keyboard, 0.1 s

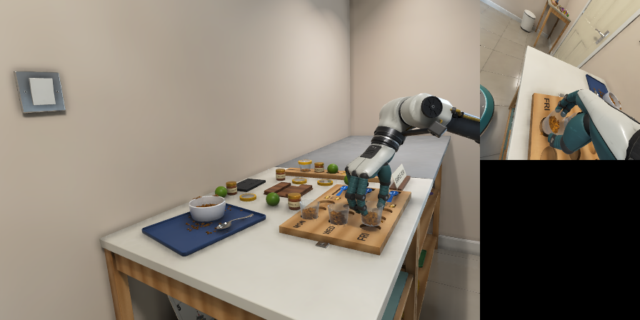R 275 247 641, 0 100 0, -92 0 -39, 41, tips 16 17 124, 24 74 125, 6 73 125, -11 43 56, -22 42 51. Base. Camera 316, -1 18 98, 100 7 0

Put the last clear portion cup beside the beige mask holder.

> x14
